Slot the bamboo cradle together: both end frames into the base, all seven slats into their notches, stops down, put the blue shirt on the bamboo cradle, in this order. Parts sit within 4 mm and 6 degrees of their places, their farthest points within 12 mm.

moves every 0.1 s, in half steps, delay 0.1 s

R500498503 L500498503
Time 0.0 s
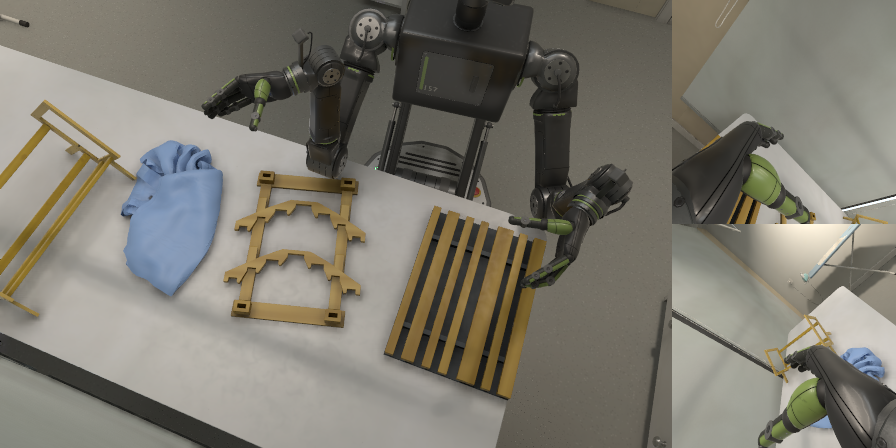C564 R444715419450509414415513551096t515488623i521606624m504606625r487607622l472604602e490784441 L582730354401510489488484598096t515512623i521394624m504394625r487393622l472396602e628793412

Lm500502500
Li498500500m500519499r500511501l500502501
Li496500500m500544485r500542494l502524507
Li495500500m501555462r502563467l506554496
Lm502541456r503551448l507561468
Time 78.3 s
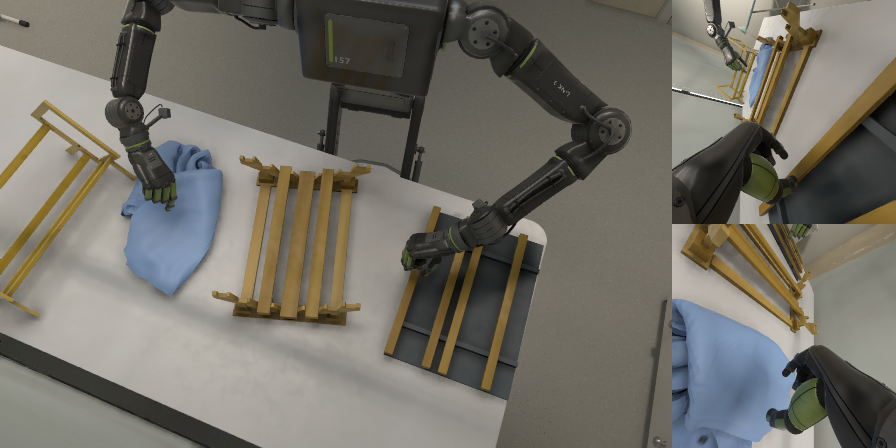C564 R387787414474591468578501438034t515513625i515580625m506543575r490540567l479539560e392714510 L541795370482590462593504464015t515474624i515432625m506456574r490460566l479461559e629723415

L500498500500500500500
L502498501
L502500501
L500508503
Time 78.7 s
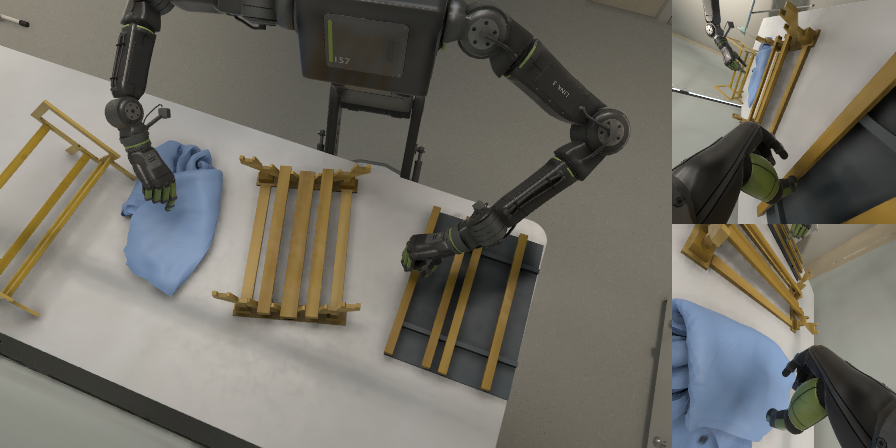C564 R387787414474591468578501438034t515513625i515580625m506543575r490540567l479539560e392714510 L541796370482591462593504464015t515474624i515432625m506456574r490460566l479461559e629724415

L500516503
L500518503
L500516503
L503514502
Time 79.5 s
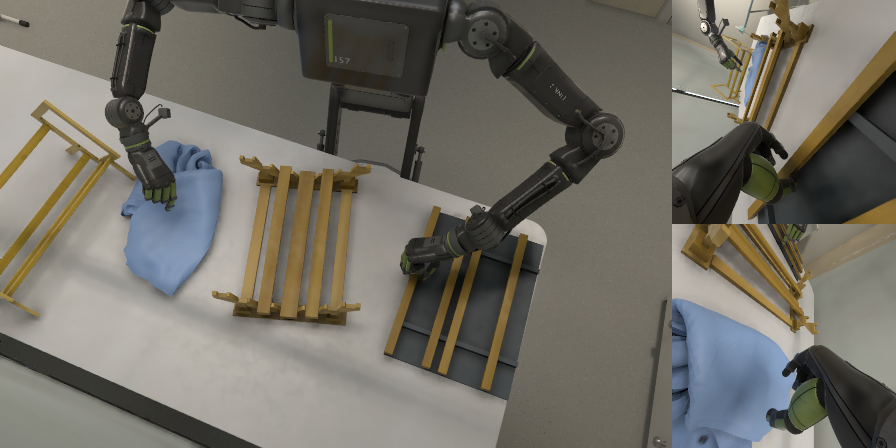C564 R387787414474591468578501438034t515513625i515580625m506543575r490540567l479539560e392714510 L540801370482591462593504464015t515474624i515432625m506456574r490460566l479461559e628727415

hold
Lt501494500i500504500
hold
Lt500495500i500504500
Lt500495500i500504500
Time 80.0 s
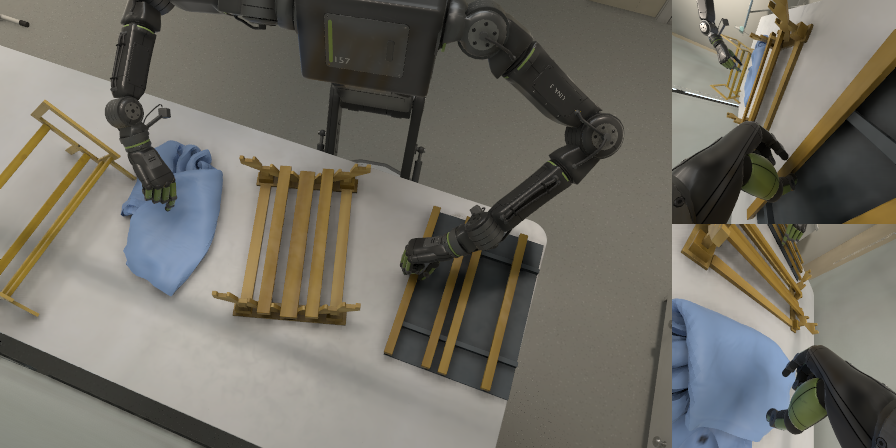C564 R387787414474591468578501438034t515513625i515580625m506543575r490540567l479539560e392714510 L540802370482591462593504464010t515470624i515435625m506456574r490460566l479461559e628727415

Lt499500500i500502500
Lt501494498i501506498m500500499
Lt501488496i501512496m500500497r500500497l501499498
Lt502483494i502516494
Lm500500497r500500497l501500497
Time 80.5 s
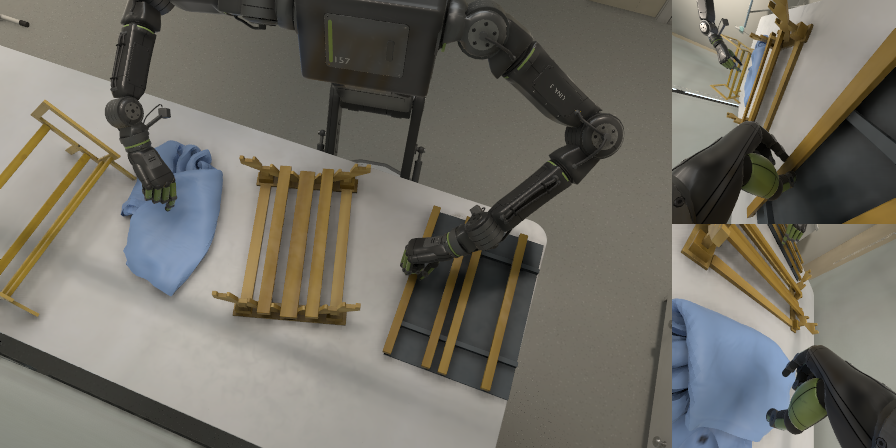C564 R387787414474591468578501438034t515513625i515580625m506543575r490540567l479539560e392714510 L540802370482591462593504464006t515468624i515438625m507456572r490459564l479461558e628727415

L502490501t501484495m500500497r500500497l500500498
L499476502m500500497l500500498
L494456501m500500497r500500497l500500498
L490438503
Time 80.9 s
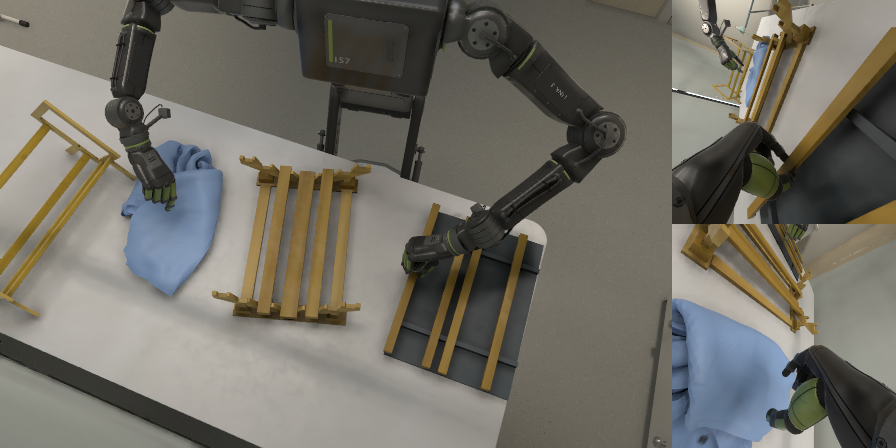C564 R387787414474591468578501438034t515513625i515580625m506543575r490540567l479539560e392714510 L540798370482591462593504464006t515468624i515438625m507456569r490460561l479460555e628726415

L478422509m500500497r500500497l500499498
L461414511
L445420516502496501500m500500497r500499498l500499498
L429430521502494501500
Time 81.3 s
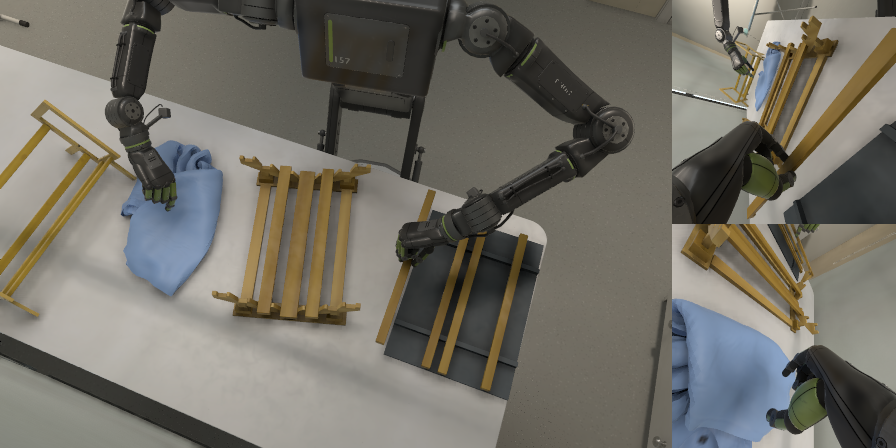C564 R388787414474591468578501438034t515513625i515580625m506543575r490540567l479539560e392714510 L534782372482591462593503464006t515468624i515438625m507456566r491460558l479459553e629721414

L418442525500492500500m500499498r499499498l500499498
L411454527500492500500
L407468529500490503500
L404480530500490503500m500500499r500498499
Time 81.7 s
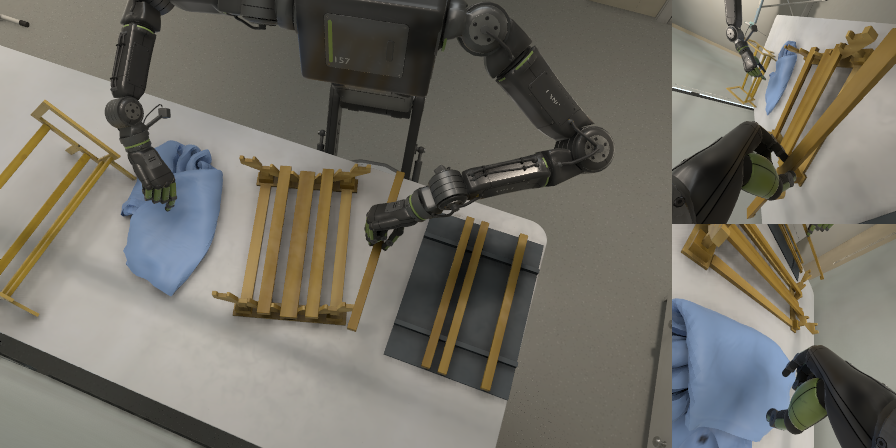C564 R387787414474591468578501438034t515513625i515580625m506543575r490540567l479539560e392714510 L515770377484591461595503470006t515467624i515438625m507455564r490459556l478458551e620726406

L404488530500490500500
L404494530500490500500
L404500530500490500500
L403504531500490500500
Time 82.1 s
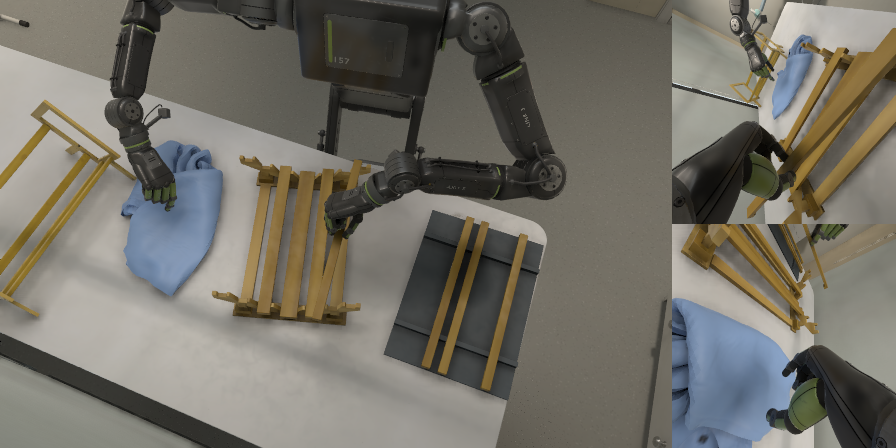C564 R387787414474591468578501438034t515513625i515580625m506543575r490540567l479539560e392714510 L494768383487591460597504478006t515467624i515438625m507455563r490457556l478458551e600738398

L406510531500490500500
L406514531499490502500
L406518531499490502500
L408522531500492500500
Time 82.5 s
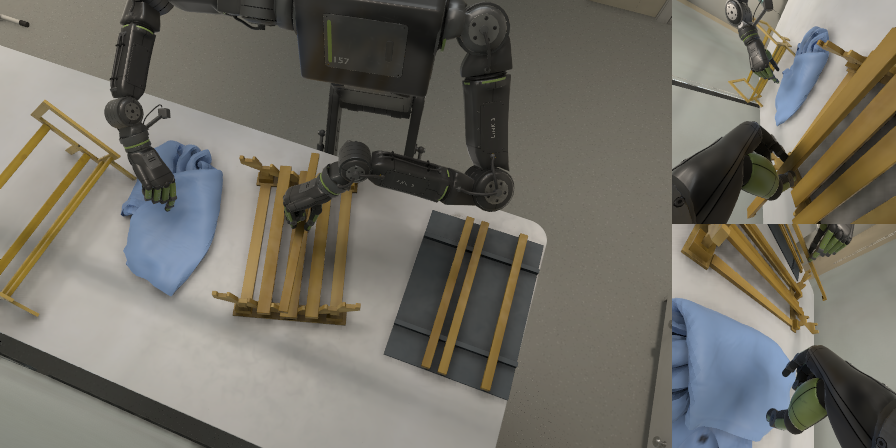C564 R387787414474591468578501438034t515513625i515580625m506543575r490540567l479539560e392714510 L472771389490591459599504485006t515467624i515438625m507455563r490457556l478458551e576747397

L411526530500494500500
L412530529499494502500
L427532522
L445532519e450496512
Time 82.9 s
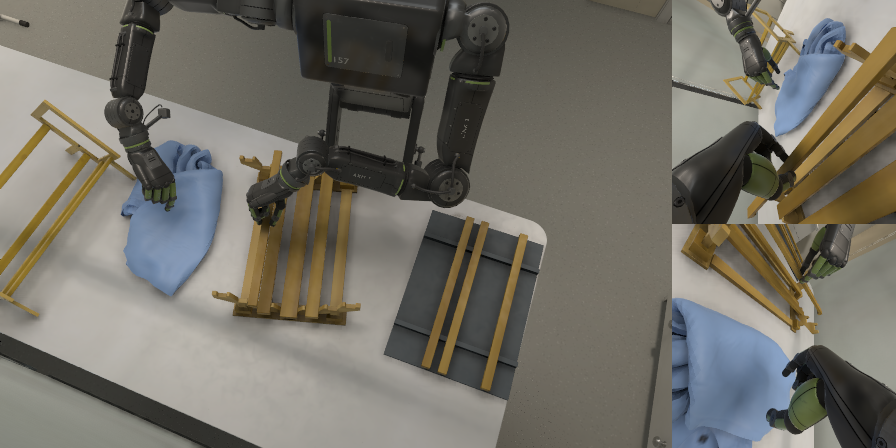C564 R387787414474591468578501438034t515513625i515580625m506543575r490540567l479539560e392714510 L452777394493591458600503491006t515467624i515438625m507455563r490457556l478458551e555751402

L467526513e471488498
L486516505e485490493
L499508502e495496496
hold
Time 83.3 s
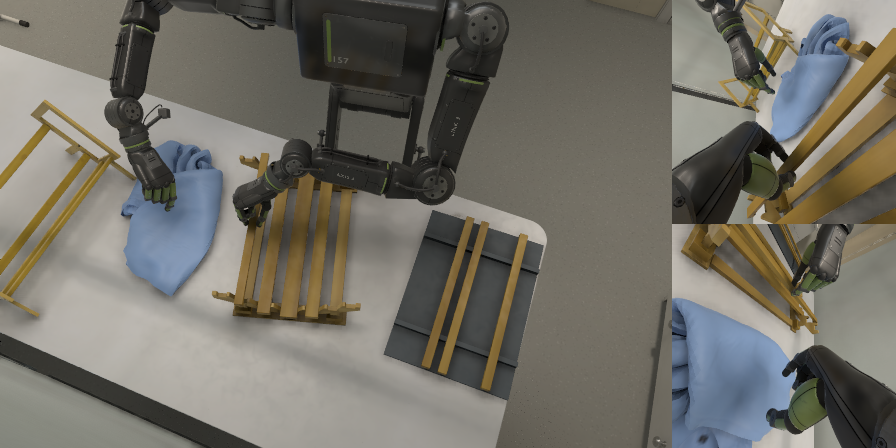C564 R387787414474591468578501438034t515513625i515580625m506543575r490540567l479539560e392714510 L445783396493590458600504491006t515467624i515438625m507455563r490457556l478458551e547750403

hold
L502498501
L502500501
L504506505e498498499
L505514509497500500500e502498497
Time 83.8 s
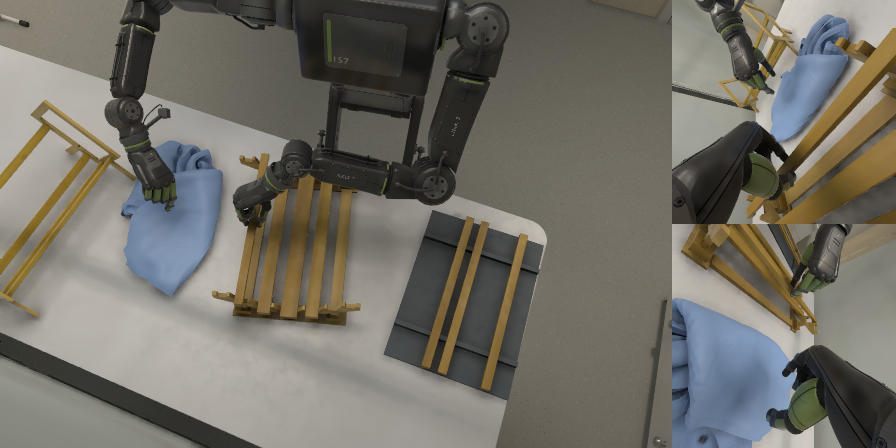C564 R387787414474591468578501438034t515513625i515580625m506543575r490540567l479539560e392714510 L445783396492590458599504491006t515467624i515438625m507455563r490457556l478458551e548750403

L505516506e501496496
L503518502497500500500e499496494
L502510497e497492490
L502504494e497488488
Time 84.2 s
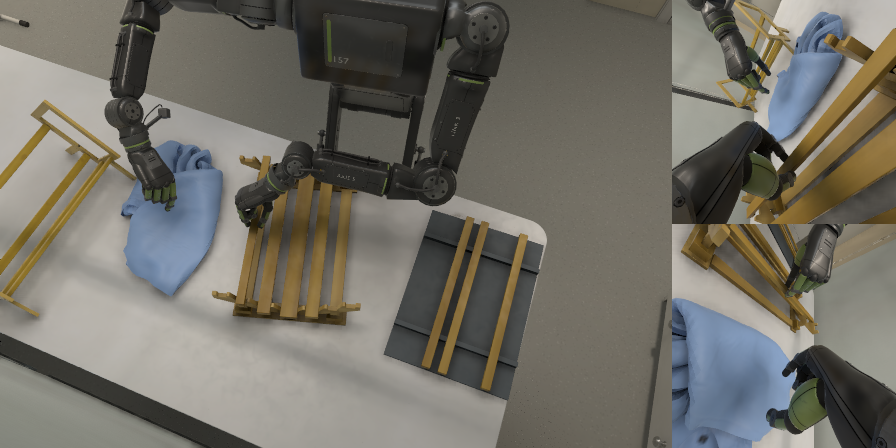C564 R387787414474591468578501438034t515513625i515580625m506543575r490540567l479539560e392714510 L445787397492590457599504491006t515467624i515438625m507455563r490457556l478458551e548749402

L501504496e496486489
L501506498502500501500e497488490
L503506502504498501500e496494495
L502504504t502488496i502511496
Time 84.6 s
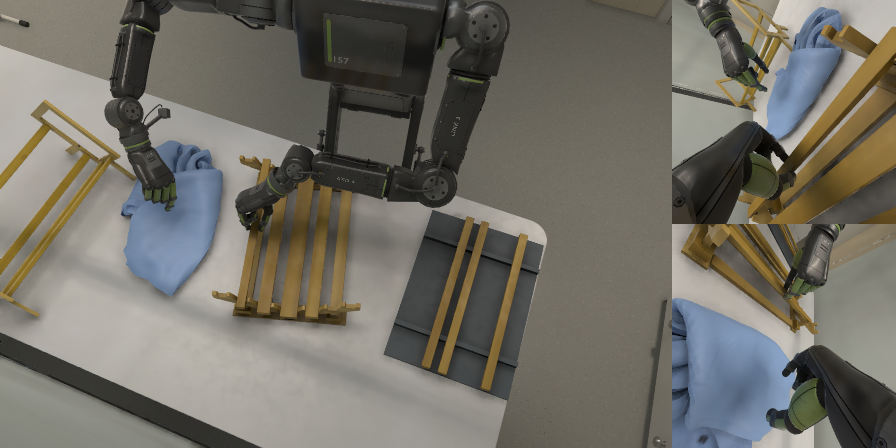C564 R387787414474591468578501438034t515513625i515580625m506543575r490540567l479539560e392714510 L445789396492590457599504491006t515468624i515438625m507455563r490457556l478458551e548746399

L502502504t501496499i501504499
Lt500501500i500499500
L503498502t500503500i500497500
hold
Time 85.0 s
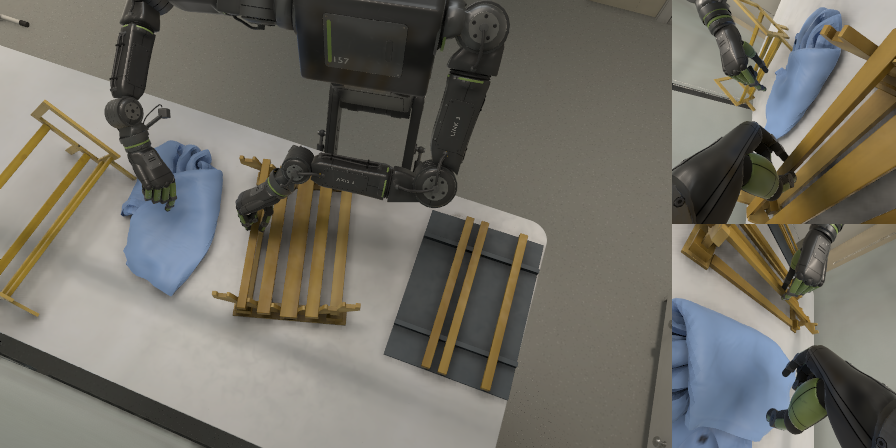C564 R387787414474591468578501438034t515513625i515580625m506543575r490540567l479539560e392714510 L445790397492590458600504491008t515469624i515436625m507455563r490457556l478458551e548746399

hold
Lt500502500m500501502r500501502l500501501
Lt500502500m500501506r500502504l500501504
Li500499500l500501503
Lr500501506l501501505
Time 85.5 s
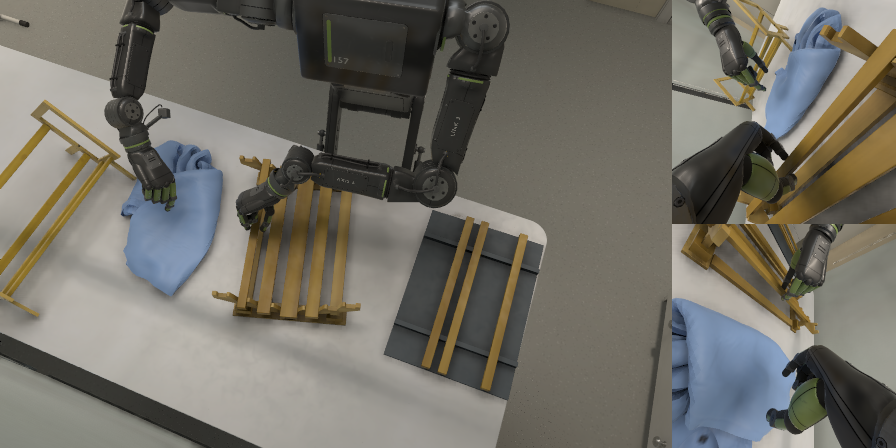C564 R387787414474591468578501438034t515513625i515580625m506543575r490540567l479539560e392714510 L445790397493590458600504491012t515472624i515434625m507456567r490459558l478459553e548746399

Lt500501500m500502504l500500503
L502496501m499502504r500500504l500500503
L504488501l500500502
L508476499i499500501m500499502r500500502
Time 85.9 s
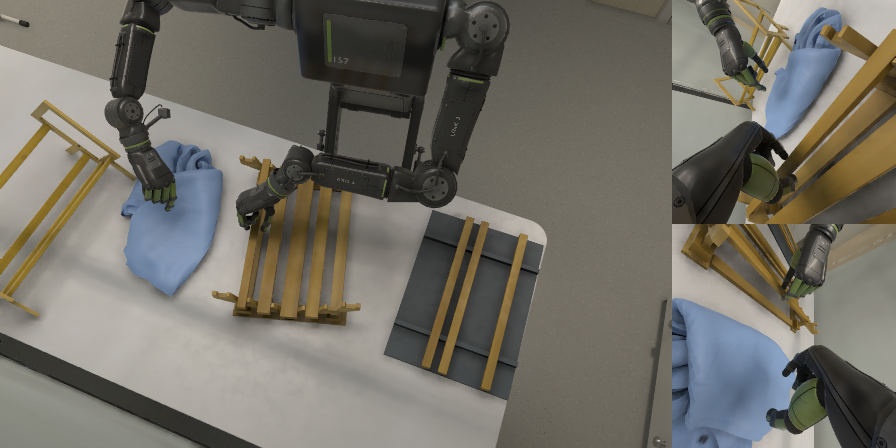C564 R387787414474591468578501438034t515513625i515580625m506543575r490540567l479539560e392714510 L445790397493591458600504491012t515473624i516433625m506458571r490459564l478460557e548746399

L525462494500502500500
L547452485l501500501
L573458478500504500500m500499501r500501501
L592466472500506500500m499499502l501501501
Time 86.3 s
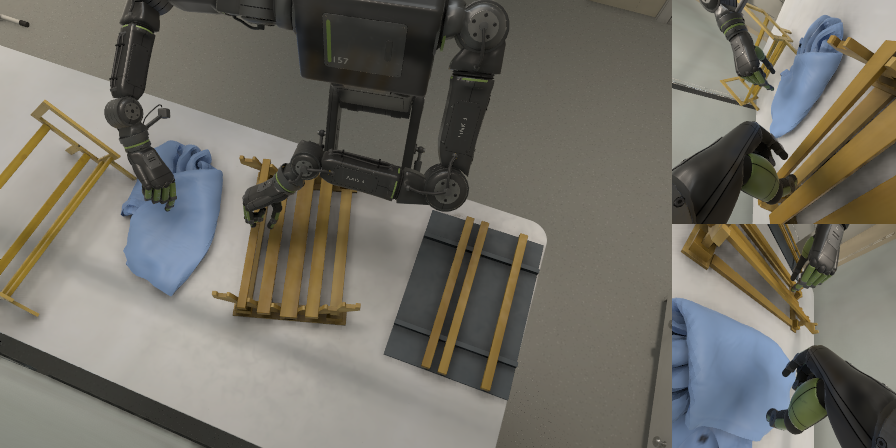C564 R387787414474591468578501438034t515513625i515580625m506543575r490540567l479539560e392714510 L452781395492590458599504490013t515473624i515433626m507457573r490459565l479460559e553744396

L602478470500506500500
L604488469500508500500
L606494468500508500500
L606498468501508498500e609458493
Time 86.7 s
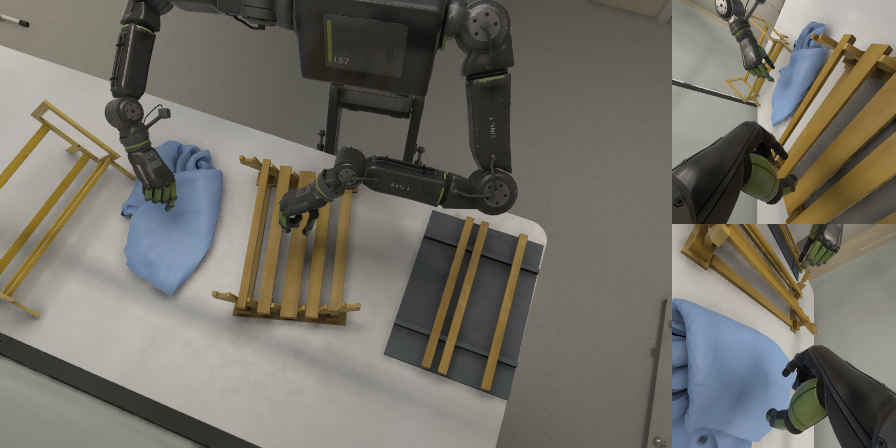C564 R387787414474591468578501438034t515513625i515580625m506543575r490540567l479539560e392714510 L475778388489590459599505484013t515473624i515433626m506457574r490460566l479461560e575740391

L606502468501508498500
L606506468500510500500
L604508469500510500500
L604510469500508500500
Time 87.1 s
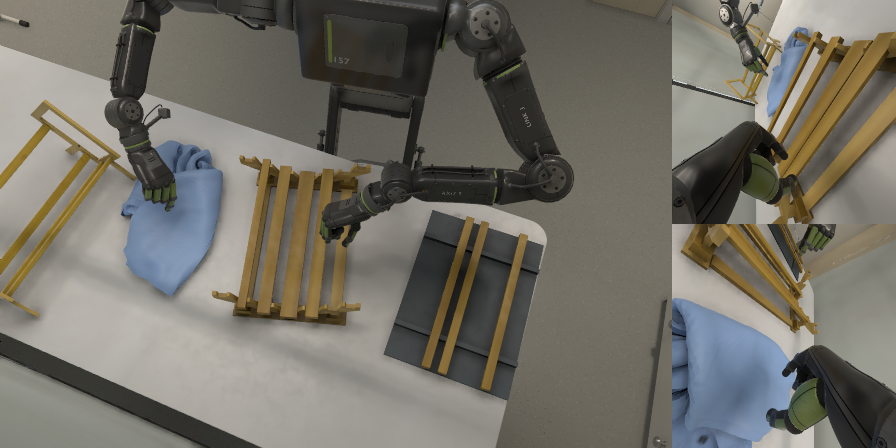C564 R387787414474591468578501438034t515513625i515580625m506543575r490540567l479539560e392714510 L498779381487591460597504477013t515473624i515433626m506457574r490460566l479461560e600730392

L604512469500508500500
L604514469500508500500
L604516466500508500500
L604520466500508497500
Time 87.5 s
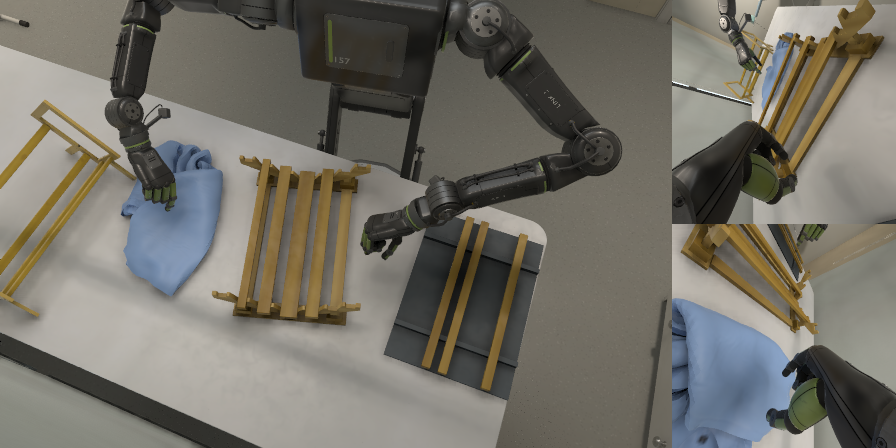C564 R387787414474591468578501438034t515513625i515580625m506543575r490540567l479539560e392714510 L520782375484591461596504471013t515473624i515433626m506457574r490460566l479461560e619718399

L603520468498508499500
L602522470500508500500
L602526470500506500500
L599530473501506498500
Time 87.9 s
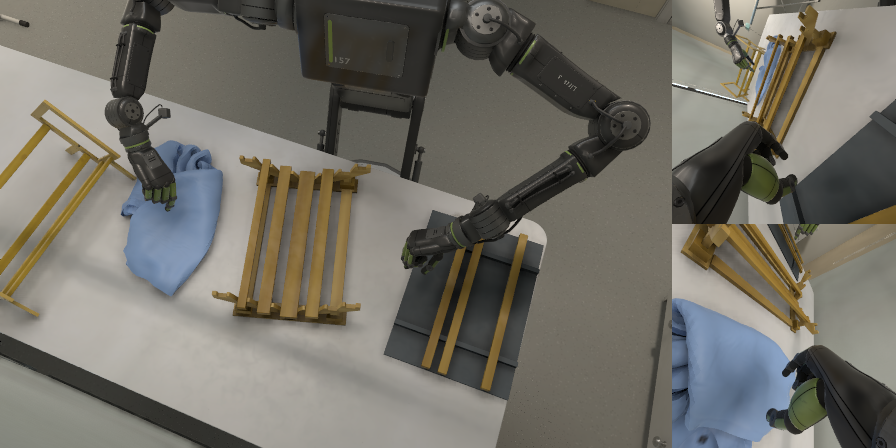C564 R387787414474591468578501438034t515513625i515580625m506543575r490540567l479539560e392714510 L543787368482591462594504466013t515473624i515433626m506457574r490460566l479461560e630708407

L587530476
L569528480
L543524487498502499500
L522518494
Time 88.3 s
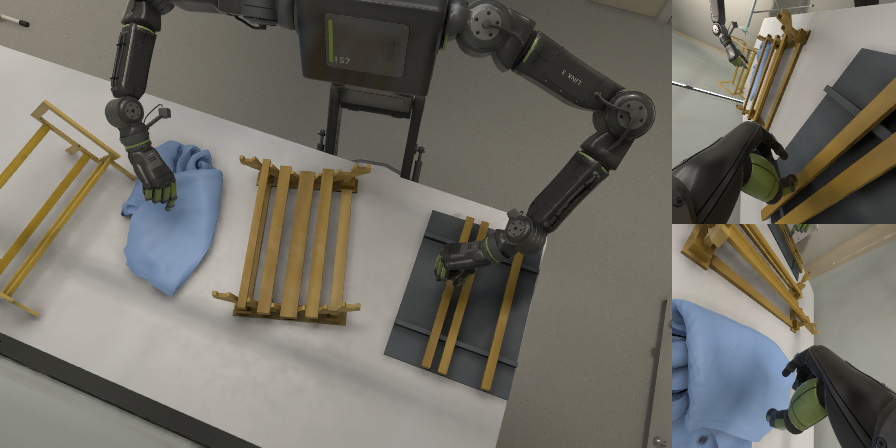C564 R388787414474591468578501438034t515513625i515580625m506543575r490540567l479539560e392714510 L560794363482591463593504464013t515473624i515433626m506457574r490460566l479461560e634709414

L508510499
hold
hold
hold
hold
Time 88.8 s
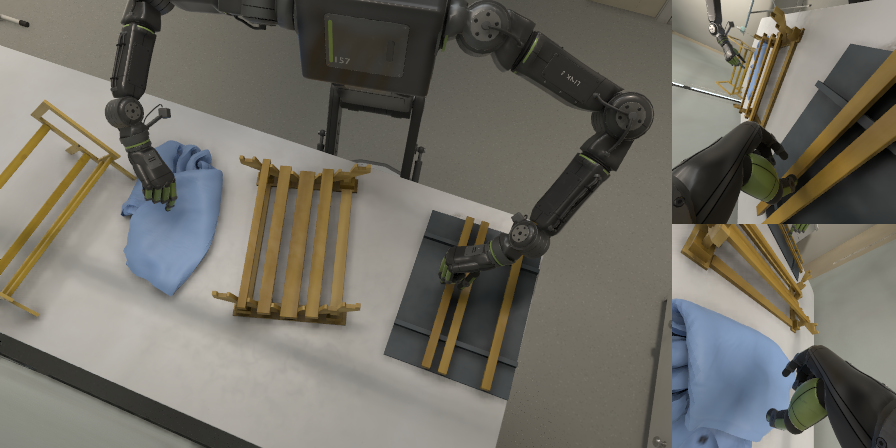C564 R388787414474591468578501438034t515513625i515580625m506543575r490540567l479539560e392714510 L561796362482591462593504464013t515473624i515433626m506457574r490460566l479461560e634710415

hold
hold
L499498502
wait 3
L500508503
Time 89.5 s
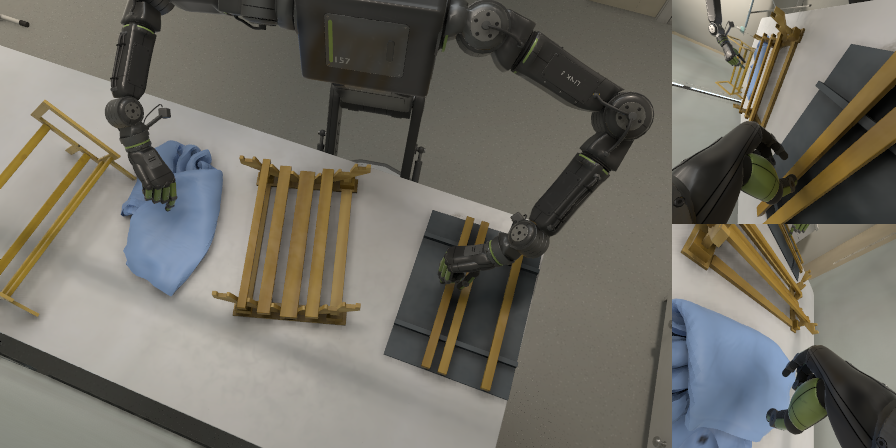C564 R388787414474591468578501438034t515513625i515580625m506543575r490540567l479539560e392714510 L561796362482591462593503464013t515473624i515433626m506457574r490460566l479461560e634710415

L499518504e493506492
L498520503
L500516500
L500514503502500501500
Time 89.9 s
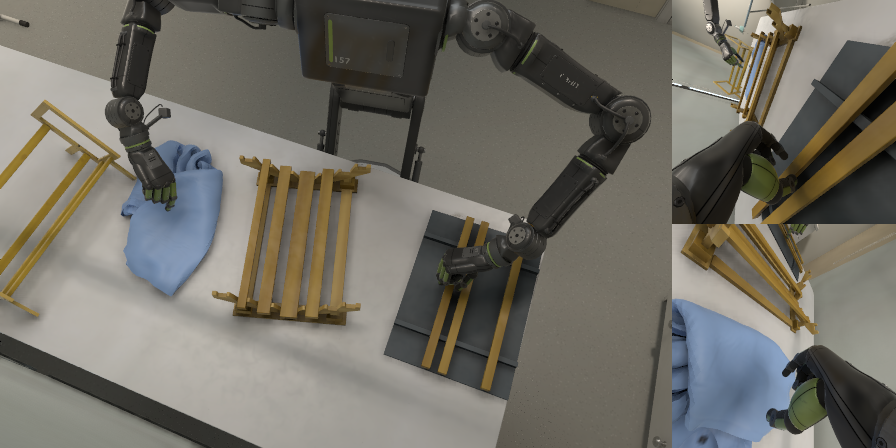C564 R388787414474591468578501438034t515513625i515580625m506543575r490540567l479539560e392714510 L560799363482591462593504463013t515473624i515433626m506457574r490460566l479461560e633711413

L499510502
L499506502
L500504500
L500502500
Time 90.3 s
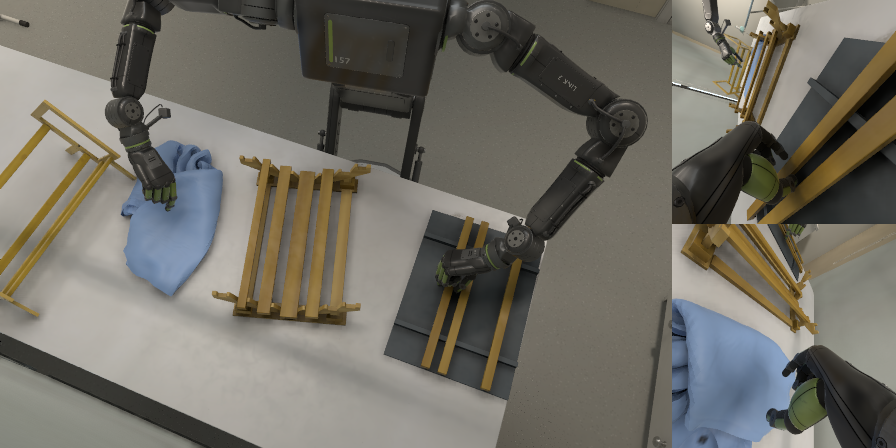C564 R388787414474591468578501438034t515513625i515580625m506543575r490540567l479539560e392714510 L560802363481591463593504464013t515473624i515433626m506457574r490460566l479461560e632713413

hold
hold
Lt500496501i501507500
hold
Lt500495500i501507499
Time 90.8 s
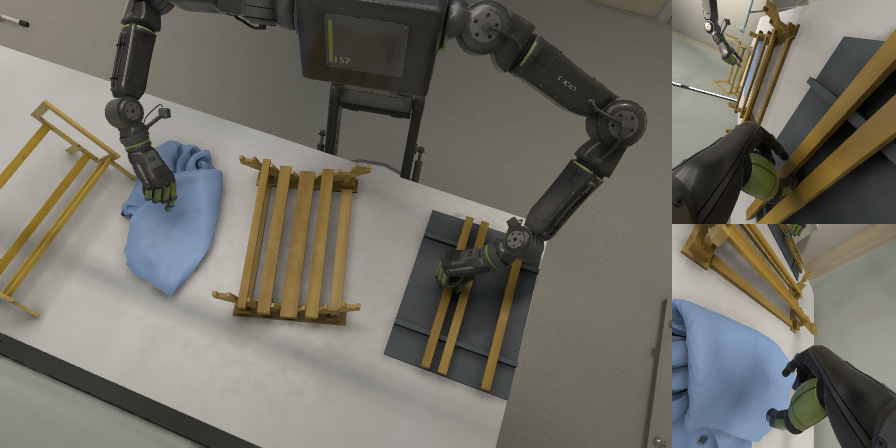C564 R388787414474591468578501438034t515513625i515580625m506543575r490540567l479539560e392714510 L560802363481591463593504464010t515472625i515436626m506457574r490460566l479461560e632714413

Lt500498499
Lt501492498i501509498m500500499r500500499l500500499
Lt501486496i502514496m500500497r500500497l500500498
Lt502481494i503518493l501500497
